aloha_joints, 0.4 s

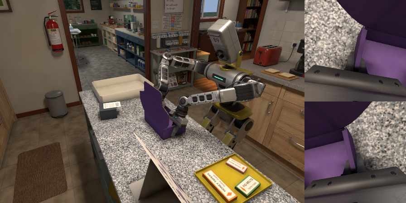R joints 107 26 -120 92 -97 58 69, 546 -114 859, 37 0 -93, 1 -100 0, 10. L joints 109 26 -122 94 -98 57 73, 543 116 862, 39 1 -92, 2 -100 0, 9. Torso joints 332. Base. Camera 1037 826 1529, -41 -78 -47, -89 46 -1
[1.895, 0.447, -2.126, 1.644, -1.705, 0.999, 1.273, 0.08, 1.860, 0.453, -2.086, 1.609, -1.688, 1.019, 1.204, 0.09, 0.332, 0.000, 0.000, 0.000]

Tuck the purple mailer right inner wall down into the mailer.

[1.893, 0.448, -2.133, 1.651, -1.732, 0.985, 1.285, 0.00, 1.863, 0.456, -2.094, 1.634, -1.741, 1.003, 1.249, 0.08, 0.332, 0.000, 0.000, 0.000]
